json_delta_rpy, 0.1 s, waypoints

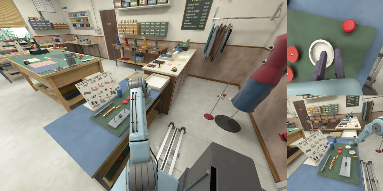R 411 -618 48, 42 -46 -78, -85 -49 -17, 20. Base. Head -59 36. Camera -15 109 691, 41 -69 -59, -86 -51 0

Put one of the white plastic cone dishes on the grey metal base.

{"arm": {"position": {"x": 7.2, "y": -0.4, "z": -14.0}, "rotation": {"roll": -0.1, "pitch": 0.0, "yaw": 0.0}, "grip": 0.00}}
